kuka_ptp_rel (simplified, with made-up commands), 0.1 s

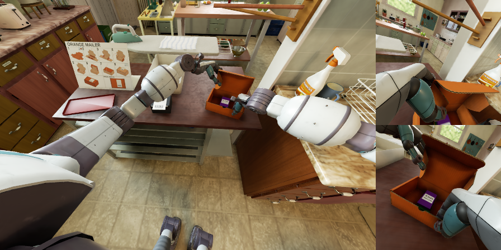R joints 91 44 -90 108 36 -62 82, 735 -86 58, 3 16 -99, 100 -4 2, 0, tips 20 48 152, 26 65 154, 5 65 153. L joints 66 28 -37 80 75 -50 32, 872 39 161, -8 -80 -60, -99 11 0, 43, tips 20 -21 153, 29 -83 155, 6 -84 155. Torso joints 490. Base. Head 18 55. Camera 176 23 625, 55 18 -82, 31 -95 0

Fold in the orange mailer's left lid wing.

L: PTP_REL {A1 0.11, A2 -0.17, A3 -0.06, A4 -0.16, A5 -0.10, A6 0.01, A7 0.04}
L: GRIP(41.6)
L: SET_middle({middle_x 0.0, middle_y 2.9, middle_z 0.2})
